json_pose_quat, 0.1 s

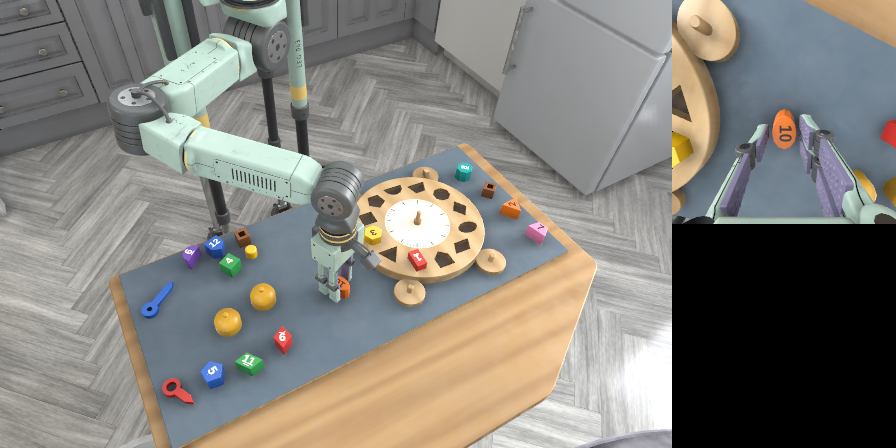R 720 -64 39, 0 1 -100, 38 -92 -1, 38. Base. Camera 1205 -324 838, -58 31 -75, 47 88 0
{"arm": {"position": [0.720, -0.064, 0.039], "rotation": [0.003, -0.981, -0.195, 0.000], "gripper": 0.038}, "base": [0.000, 0.000, 0.000]}

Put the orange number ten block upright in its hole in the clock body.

{"arm": {"position": [0.724, -0.062, 0.043], "rotation": [0.004, -0.982, -0.187, -0.001]}}
